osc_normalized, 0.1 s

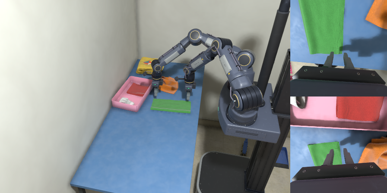R 612 -169 57, 1 3 -100, 5 -100 -3, 31. L 381 -182 54, -3 2 -100, 5 -100 -3, 32. Base. Camera 246 1287 1159, 24 -76 -60, -96 -27 -3

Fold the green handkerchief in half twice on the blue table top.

[-0.006, 0.010, 0.009, -0.010, -0.002, 0.000, 0.43, 0.004, 0.010, 0.009, -0.009, 0.005, 0.000, 0.42, 0.000, 0.000, 0.000]
